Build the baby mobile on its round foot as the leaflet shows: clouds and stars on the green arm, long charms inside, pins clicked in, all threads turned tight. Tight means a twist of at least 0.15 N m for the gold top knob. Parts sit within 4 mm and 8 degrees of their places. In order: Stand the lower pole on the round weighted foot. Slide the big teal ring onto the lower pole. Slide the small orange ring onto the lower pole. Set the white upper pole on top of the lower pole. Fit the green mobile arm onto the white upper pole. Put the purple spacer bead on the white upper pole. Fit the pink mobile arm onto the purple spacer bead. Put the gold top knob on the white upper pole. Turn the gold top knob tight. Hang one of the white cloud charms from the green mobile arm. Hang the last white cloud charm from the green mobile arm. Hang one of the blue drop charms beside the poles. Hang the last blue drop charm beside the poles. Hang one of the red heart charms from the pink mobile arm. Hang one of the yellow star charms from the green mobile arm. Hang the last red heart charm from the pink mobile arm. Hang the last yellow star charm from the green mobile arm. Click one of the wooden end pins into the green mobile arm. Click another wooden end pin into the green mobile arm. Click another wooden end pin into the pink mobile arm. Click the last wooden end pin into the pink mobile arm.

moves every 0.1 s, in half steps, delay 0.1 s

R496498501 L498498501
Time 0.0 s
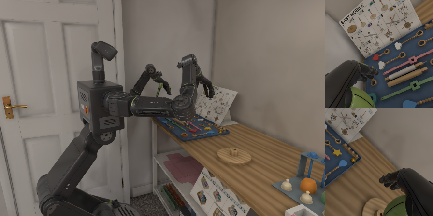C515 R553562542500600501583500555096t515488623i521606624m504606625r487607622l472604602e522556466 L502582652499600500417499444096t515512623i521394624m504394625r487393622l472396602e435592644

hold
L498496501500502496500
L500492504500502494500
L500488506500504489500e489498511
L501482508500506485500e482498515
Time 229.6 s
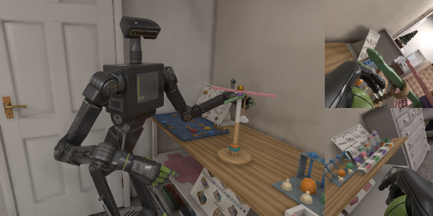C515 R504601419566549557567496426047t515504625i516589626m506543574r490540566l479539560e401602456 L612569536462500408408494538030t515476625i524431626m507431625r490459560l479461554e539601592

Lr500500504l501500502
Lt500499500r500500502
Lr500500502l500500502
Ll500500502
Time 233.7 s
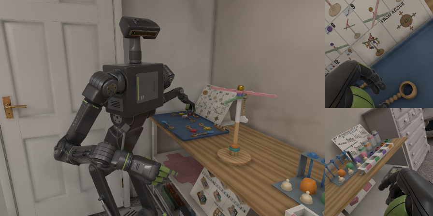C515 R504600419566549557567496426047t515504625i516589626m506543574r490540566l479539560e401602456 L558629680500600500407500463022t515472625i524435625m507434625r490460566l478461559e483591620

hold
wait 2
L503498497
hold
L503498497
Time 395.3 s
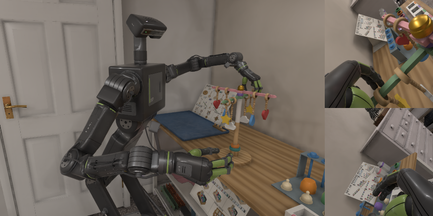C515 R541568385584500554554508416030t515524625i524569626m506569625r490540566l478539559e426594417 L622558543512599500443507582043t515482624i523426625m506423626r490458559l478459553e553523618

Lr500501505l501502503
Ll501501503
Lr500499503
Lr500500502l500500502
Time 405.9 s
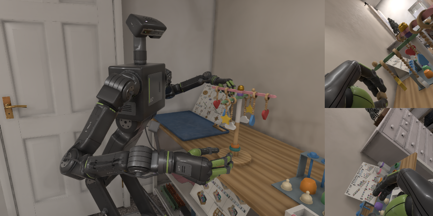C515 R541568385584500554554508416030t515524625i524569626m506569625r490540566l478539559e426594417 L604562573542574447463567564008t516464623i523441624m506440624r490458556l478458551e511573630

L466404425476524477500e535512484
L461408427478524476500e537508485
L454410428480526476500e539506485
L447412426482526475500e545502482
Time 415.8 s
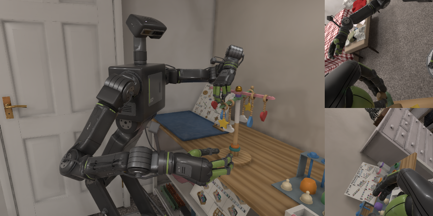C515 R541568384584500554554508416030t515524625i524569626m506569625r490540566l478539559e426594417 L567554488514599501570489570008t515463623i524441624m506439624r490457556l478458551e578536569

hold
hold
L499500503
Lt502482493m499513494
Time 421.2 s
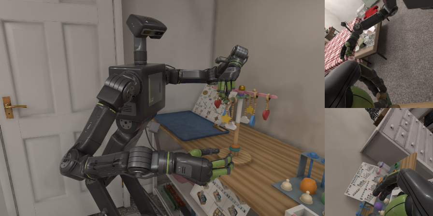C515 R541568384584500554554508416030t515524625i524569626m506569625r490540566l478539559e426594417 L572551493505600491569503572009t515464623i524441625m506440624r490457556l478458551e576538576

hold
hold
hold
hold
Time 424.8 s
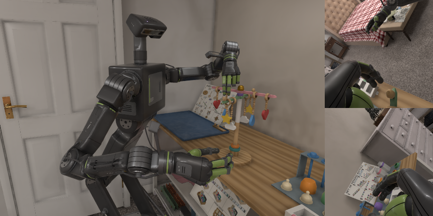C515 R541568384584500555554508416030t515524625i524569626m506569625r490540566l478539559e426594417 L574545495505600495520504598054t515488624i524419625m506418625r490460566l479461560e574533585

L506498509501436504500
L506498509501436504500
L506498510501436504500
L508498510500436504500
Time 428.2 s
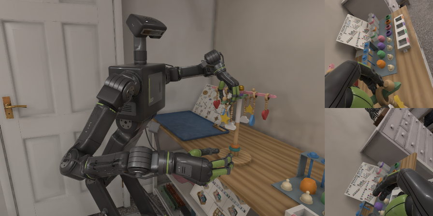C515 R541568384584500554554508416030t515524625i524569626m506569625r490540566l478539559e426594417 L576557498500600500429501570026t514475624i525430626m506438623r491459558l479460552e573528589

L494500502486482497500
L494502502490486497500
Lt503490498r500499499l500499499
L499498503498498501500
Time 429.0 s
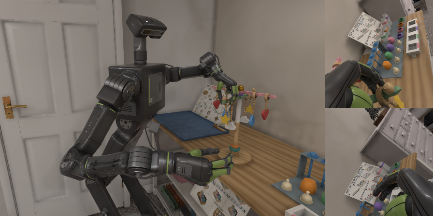C515 R541568384584500554554508416030t515524625i524569626m506569625r490540566l478539559e426594417 L576557497503599490420508559026t515475624i525430626m506438623r490458556l478458551e573530590

Lt499500500i500499500r500501500
Lt500502500i500497500m500497500r500501500
Lt500504500i500496500m500495500
Lt500509500i500491499m500488501r500501502l500501502
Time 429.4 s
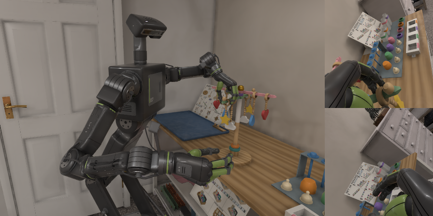C515 R541568384584500554554508416030t515524625i524569626m506569625r490540566l478539559e426594417 L576557497503599490420508559029t514477624i525428626m506437623r490458556l478458550e573530590

Lt500506500i499494499m500489501r500501504l500502505
Li499497499m500492501l500501504
Li499501500m500496501r500501506l501501506
Li500501500
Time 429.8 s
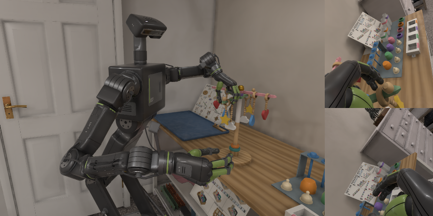C515 R541568384584500554554508416030t515524625i524569626m506569625r490540566l478539559e426594417 L576557497503599490420508559046t514484624i524421625m506425624r490459560l478460554e573530590

Lr500500504l501501503
Lm500499500r500500502l500500502
Lr500500502l500500501
Lt500499500i500501500m500501500
L499480503t501496500
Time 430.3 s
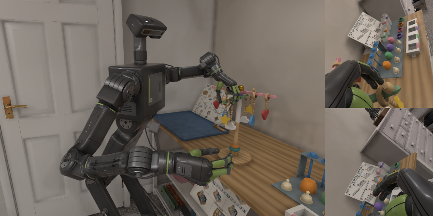C515 R541568384584500554554508416030t515524625i524569626m506569625r490540566l478539559e426594417 L576557497503599490420508559047t515484624i524422625m506423625r490460566l479461560e573530590

L499454503t501489499i499505500m500505499r500500498l500500498
L496424500499502498500t501495500i500502500m500502500r500500499l500500499
L491400495494504496500t500503500i500499500m500499500r500500501l500500501
L483386483487510494500t499506501m500497501e496448484
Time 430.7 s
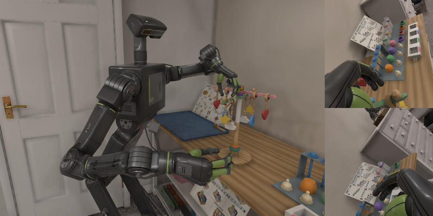C515 R541568384584500554554508416030t515524625i524569626m506569625r490540566l478539559e426594417 L575546497504599489420510560036t516477624i523426625m506426625r490460565l478461558e573525588

L469382471481518490500i500499500e496452484
L462384463476524488500e497462482
L461384461471524488500e498468477
L464382463471524488500e498468477
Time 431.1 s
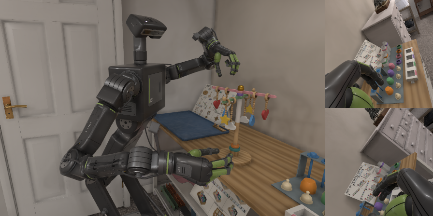C515 R541568384584500554554508416030t515524625i524569626m506569625r490540566l478539559e426594417 L569520489508596473430525568044t515482624i523424625m506424625r490460566l478461560e572515584

L463382465471524488500
L463382472469526486500
L464378480467526487500
L467376493467526487500
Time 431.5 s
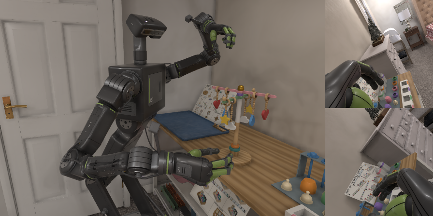C515 R541568384584500554554508416030t515524625i524569626m506569625r490540566l478539559e426594417 L562494480510587451447546571044t515482624i523424625m506424625r490460566l478461560e571508579

L471376507465528488500
L481378523461526487500e498498505
L497380536459524488500e501508513
L521392554457520489500
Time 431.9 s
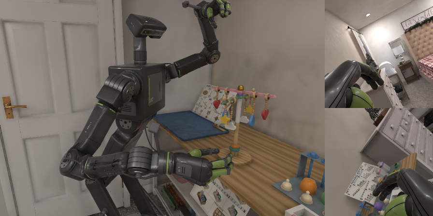C515 R541568384584500554554508416030t515524625i524569626m506569625r490540566l478539559e426594417 L556467481506570429466569564044t515482624i523424625m506424625r490460566l478461560e571506577

L548406567456516492500
L573430577458508493500
L593460578464500495500
L603488578470494499500
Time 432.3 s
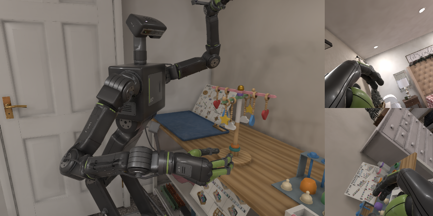C515 R541568384584500554554508416030t515524625i524569626m506569625r490540566l478539559e426594417 L568448494502545411477587543044t515482624i523424625m506424625r490460566l478461560e572513581

L606506574477490501500
L604524569481486501500
L600540564486482503500
L597554561491480504500e488558541
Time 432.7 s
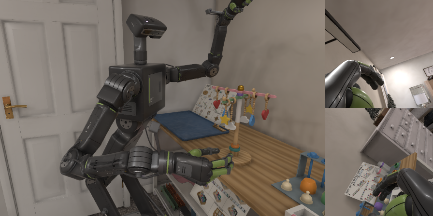C515 R541568384584500554554508416030t515524625i524569626m506569625r490540566l478539559e426594417 L592450509510529405474593526044t515482624i523424625m506424625r490460566l478461560e573527588

L594562558493480505500e484552541
L589570557496480506500
L583576558500480506500
L576580556502480506500
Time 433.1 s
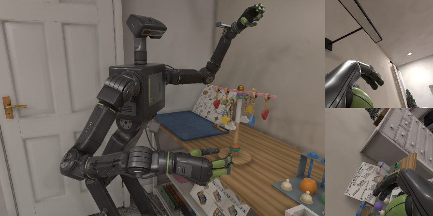C515 R541568385584500554554508416030t515524625i524569626m506569625r490540566l478539559e426594417 L613465522523526406467593517044t515482624i523424625m506424625r490460566l478461560e570539597

L571588554505480507500
L564594554507480508500
L558596555509480507500
L552598555510480509500
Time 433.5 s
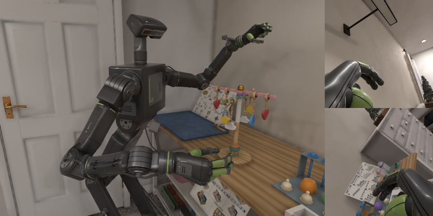C515 R541568385584500555554508416030t515524625i524569626m506569625r490540566l478539559e426594417 L629485534536531412460590515044t515482624i523424625m506424625r490460566l478461560e564550604

L546600553513480510500e461526539
L541602555514480509500e460520539
L535604557514482509500e457520538
L527608558517482511500
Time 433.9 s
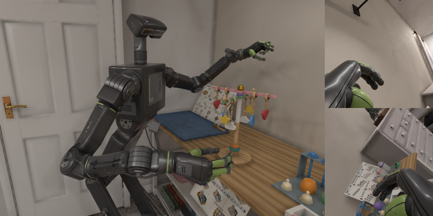C515 R541568385584500555554508416030t515524625i524569626m506569625r490540566l478539559e426594417 L639508547546541421451586517044t515482624i523424625m506424625r490460566l478461560e555556612

L519608559520482512500
L511606560520484512500
L504606561520486514500
L500606560522486513500
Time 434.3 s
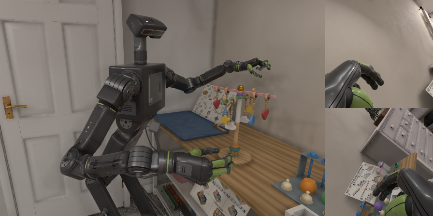C515 R541568385584500555554508416030t515524625i524569626m506569625r490540566l478539559e426594417 L644532560551555434442579521044t515482624i523424625m506424625r490460566l478461560e545560621

L496608562524486512500
L491606564525488514500
L485604566524488517500e459492527
L477600567526490518500
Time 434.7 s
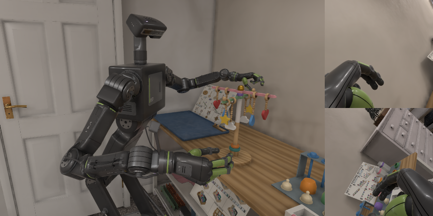C515 R541568385584500555554508416030t515524625i524569626m506569625r490540566l478539559e426594417 L643557575550570450432568528044t515482624i523424625m506424625r490460566l478461560e535561627

L467594569528492517500
L455588571529494519500
L447584572530494521500
L441578575530496521500
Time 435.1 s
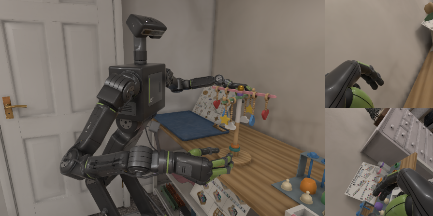C515 R541568385584500555554508416030t515524625i524569626m506569625r490540566l478539559e426594417 L635578591542585468422552536044t515482624i523424625m506424625r490460566l478461560e525562631

L437576574530496522500
L434576573532496522500
L434576573532498522500
L435576575530498522500
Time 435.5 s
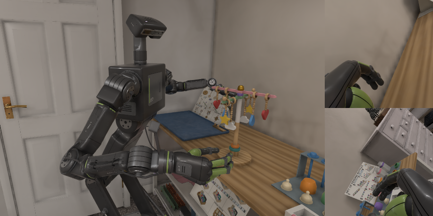C515 R541568385584500555554508416030t515524625i524569626m506569625r490540566l478539559e426594417 L620596609529595490415530543044t515482624i523424625m506424625r490460566l478461560e514565633

L437576574530496522500e462498506
L439580569528496521500e466494507
L446580560524498518500
L463578542518500514500
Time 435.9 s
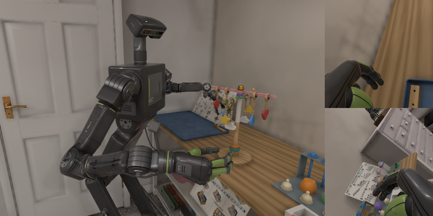C515 R541568385584500555554508416030t515524625i524569626m506569625r490540566l478539559e426594417 L606613625513598512411507545044t515482624i523424625m506424625r490460566l478461560e506566634

L483572517509500507500
L497550503
L499520498
hold
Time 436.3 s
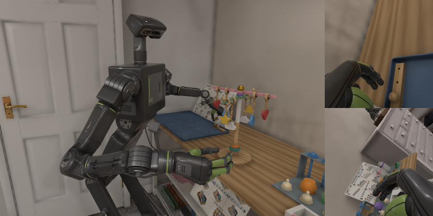C515 R541568385584500554554508416030t515524625i524569626m506569625r490540566l478539559e426594417 L603626630509598517411500545044t515482624i523424625m506423625r490460566l478461560e504568634

hold
hold
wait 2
L500498496
hold
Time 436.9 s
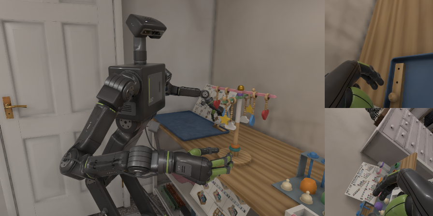C515 R541568385584500554554508416030t515524625i524569626m506569625r490540566l478539559e426594417 L603626629509598517411500545044t515482624i523424625m506423625r490460566l478461560e504568634

hold
hold
Lt500494500i500505500m500505500
hold
Lt500494500i500505500m500505500
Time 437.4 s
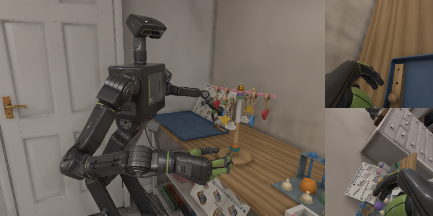C515 R541568385584500554554508416030t515524625i524569626m506569625r490540566l478539559e426594417 L603626629509598517411500545041t515481624i523425625m506425625r490460566l478461560e504568634

Lt500496500i500504500m500505500
Lt500497499i500501500m500502499r500500499l500500499
Lt501484496i499507498m500508497r500500498l501500498
Lt500496499i500502499m500503499r500500499l501500500
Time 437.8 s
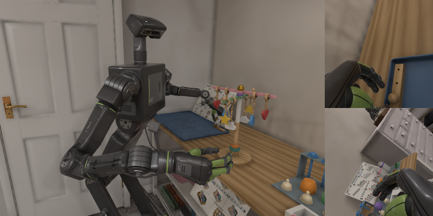C515 R541568385584500554554508416030t515524625i524569626m506569625r490540566l478539559e426594417 L603626629509598517411500545029t515474624i523431625m506431625r490460566l478461560e504568634

Lt501487496i500507498m500507498r500500498l500500499
L501506497t500503501i501498501m500499501r500500501l500500501
L500524496t500508503m500497502
L501538497502500499500t499511503
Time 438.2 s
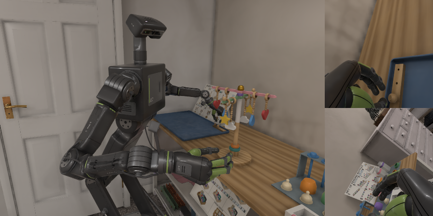C515 R541568385584500554554508416030t515524625i524569626m506569625r490540566l478539559e426594417 L603627629509598517411500545012t516463621i523436624m506437623r490460565l479461559e504568633

L501538497i500499501
L499526498m500499500
L499512498
hold
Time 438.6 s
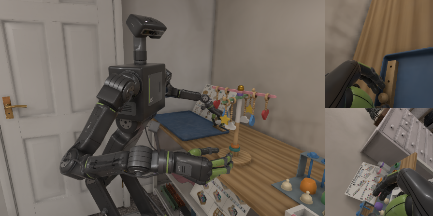C515 R541568385584500554554508416030t515524625i524569626m506569625r490540566l478539559e426594417 L603634629509598518411500545026t515474624i524432626m506433625r490460566l479461560e505571632

hold
Lt500495500i500505500m500505500
Lm500504500
Lt501490498i499505499m500504499r500500499l500500499
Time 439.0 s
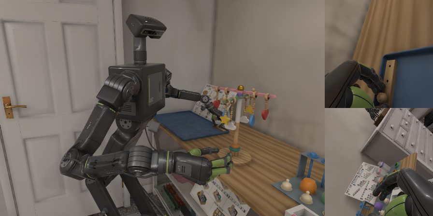C515 R541568385584500554554508416030t515524625i524569626m506569625r490540566l478539559e426594417 L603635628509598518411500545021t515471624i524435626m506435625r490460566l479461560e505571632

Lt502482494i499509497m500508497r500500497l500500497
Lt503476491i498512496m499512495l501500497
Lt501484494i499509497m499510496r500500497
L500494500t501484494r500500497l501499497
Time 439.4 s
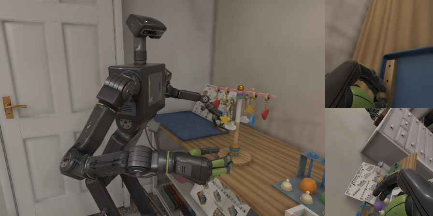C515 R541568385584500554554508416030t515524625i524569626m506569625r490540566l478539559e426594417 L603635629509598518411500545009t516463623i523441624m506438624r491460563l479461557e505571632

L500468500
L502438499499500498500t501483494i498509498m500511496r500500497l500500498
L513410489491498495500t501481493i498509497m500512495r499500497l500500498
L525394477483498489500l500500498
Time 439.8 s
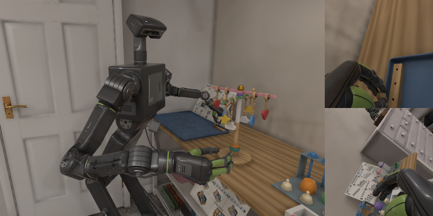C515 R541568385584500554554508416030t515524625i524569626m506569625r490540566l478539559e426594417 L604626628510598517411501545008t516463623i523441625m505438625r491460560l479460554e504569633

L543388466474498484500t501481492r500499498l500499498e517488504
L554390457469498480500e526492501
L558390456465498477500e531498497
L555392455465500475500r499499499l500499499e532502494
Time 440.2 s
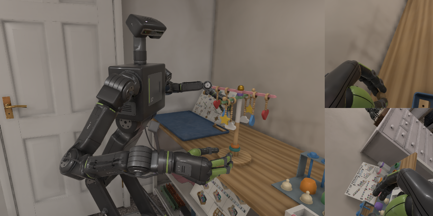C515 R541568385584500554554508416030t515524625i524569626m506569625r490540566l478539559e426594417 L614602620523597498411522541008t516463623i523441625m506438625r490459557l479459552e507567634

L551390454465500475500e533498496
L547390456465500477500
L543388455466502479500t500481492r500498499
L540386454465504477500
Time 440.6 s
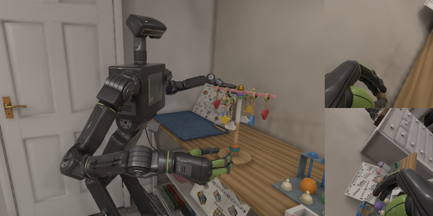C515 R541568385584500554554508416030t515524625i524569626m506569625r490540566l478539559e426594417 L626578609539588473417546532008t516463623i523441625m506438625r490458556l478458551e514566633

L536384454463504478500
L529384454464506480500e536484494
L523382454467508481500e535478497
L519382454469510480500e536478494
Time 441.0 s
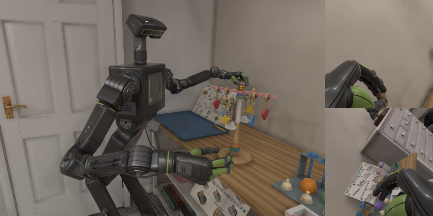C515 R541568385584500554554508416030t515524625i524569626m506569625r490540566l478539559e426594417 L634552598550571450427566520008t516463623i523441625m506438625r490457556l478458551e523564631

L513382452467512483500e538476494
L508380450467514483500e536474492
L502382445470516484500
L498386441473518485500
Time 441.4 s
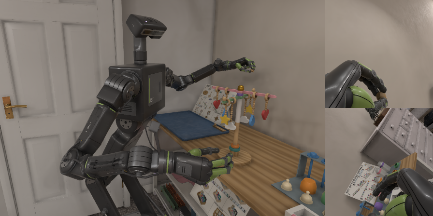C515 R541568385584500554554508416030t515524625i524569626m506569625r490540566l478539559e426594417 L637526587551550430438578510008t516463623i523441625m506438625r490457556l478458551e531558630

L493398438479520489500
L489408440481520490500e534464489
L486416437484520493500e541476479
L484422427489522494500e559498460
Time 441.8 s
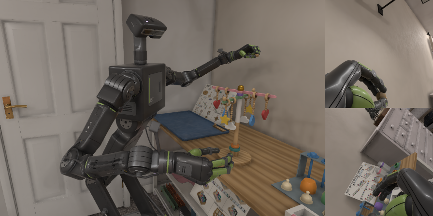C515 R541568385584500554554508416030t515524625i524569626m506569625r490540566l478539559e426594417 L635504573543534417445583505008t516463623i523441625m506438625r490457556l478458551e540550628

L480426411494524496500e568502448
L478436395502526499500
L477450380511526502500
L476470372521522505500
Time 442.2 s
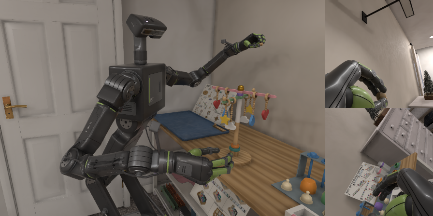C515 R541568385584500554554508416030t515524625i524569626m506569625r490540566l478539559e426594417 L631491552527533409447584515008t516463623i523441625m506438625r490457556l478458551e553548618

L475492370530520505500
L478516373542514507500t500482492
L484536377549508509500
L488554382557502508500e537446436
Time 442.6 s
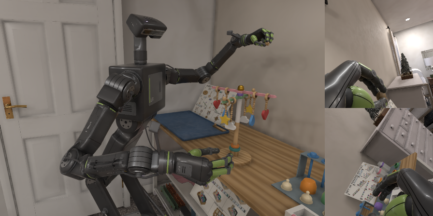C515 R541568385584500554554508416030t515524625i524569626m506569625r490540566l478539559e426594417 L627492525513557419446573543008t515463623i523441625m506438625r490457556l478458551e565539604

L491570390563498507500e532442434
L492578404566492504500
L493586417567490502500
L495588431567486502500
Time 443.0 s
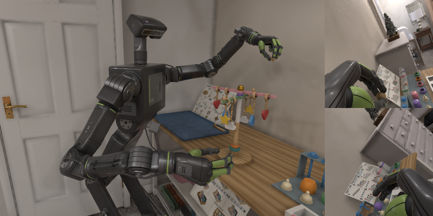C515 R541568384584500554554508416030t515524625i524569626m506569625r490540566l478539559e426594417 L625510503510588454442543569008t515463623i523442624m506438625r490457556l478458551e572528590

L496590441566484500500
L498590451563484497500
L498588462554484496500
L498576479533490498500
